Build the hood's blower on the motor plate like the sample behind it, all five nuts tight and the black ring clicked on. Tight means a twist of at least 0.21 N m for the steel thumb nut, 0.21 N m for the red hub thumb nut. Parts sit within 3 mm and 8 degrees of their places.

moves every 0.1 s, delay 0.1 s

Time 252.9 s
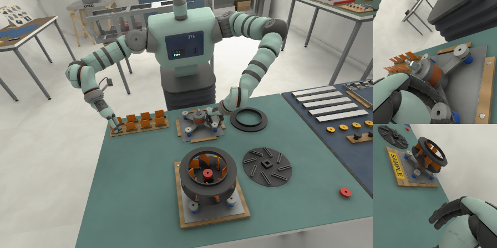C542 R423616381500600500560500420041t513512604i520566605m506567605e368591457 L519647409500600500584500446021t514480604i520446605m505445606e579565442

L500500502500551500500
L500500502500551500500
L499499502500552500500
L500499502500552500500
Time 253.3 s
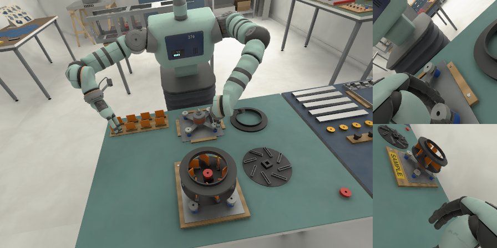C542 R423616381500600500560500420041t513512604i520566605m506567605e368591457 L519647409500600500522500403021t513480604i520447605m505445606e562568436

L500500502500552500500
L500500502499551500500
L500499502499551500500e469486503
L500499502500552500500
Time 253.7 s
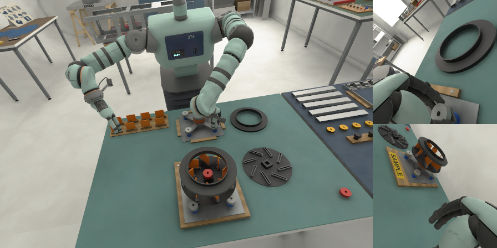C542 R423616381500600500560500420041t513512604i520566605m506567605e368591457 L520647408500600500448500414021t513481604i520447605m505446606e546565436

L500499502500552500500
L500499502499552500500
L500500502500552500500
L500500502500552500500
